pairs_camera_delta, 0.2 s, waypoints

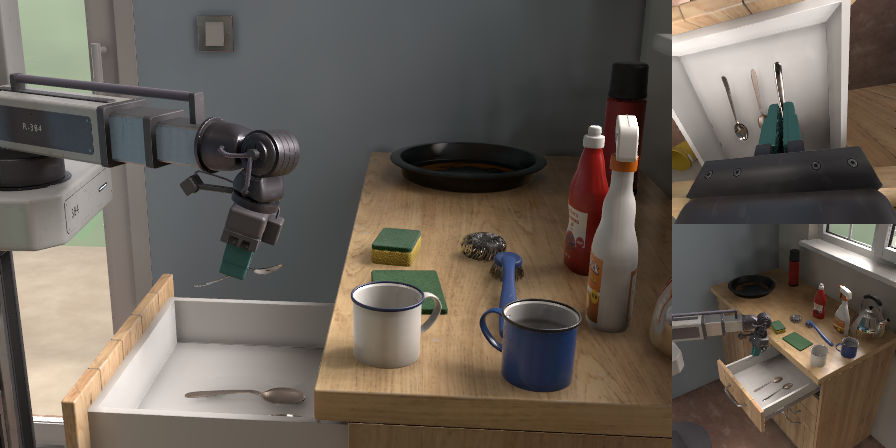R -151 64 1262, -31 90 31, 10 -30 95, 4. Base. Camera 1382, 0 -95 -31

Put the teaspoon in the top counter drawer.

position x=+0 y=+6 z=+2 rotation rx=+0.0 ry=-0.1 rz=+0.0 grip=-4
